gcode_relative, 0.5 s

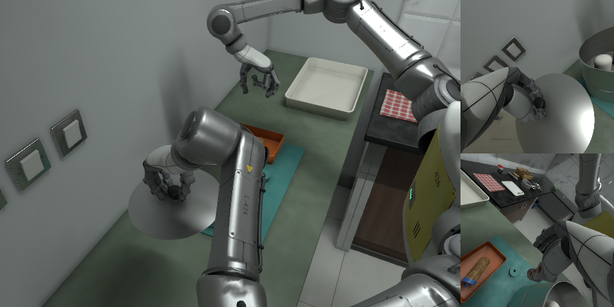R 566 -336 1193, 1 1 -100, -100 -8 -1, 52, tips 13 17 134, 26 85 135, 7 85 135, -11 43 71. L 633 138 1211, 0 0 -100, -96 29 0, 22, tips 15 -30 135, 25 -68 135, 7 -68 136, -11 -63 131. Base. Camera 371 621 1775, 21 -73 -65, -96 -28 1

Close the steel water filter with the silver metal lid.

T1 G91 G1 X-32.4 Y-103.3 Z-0.9 A0.3 B0.2 C18.7 S51.8
T2 G91 G1 X-4.2 Y-119.1 Z-7.4 A0.2 B0.0 C0.0 S6.8
T2 M100 (index) -0.9 -1.1 0.0
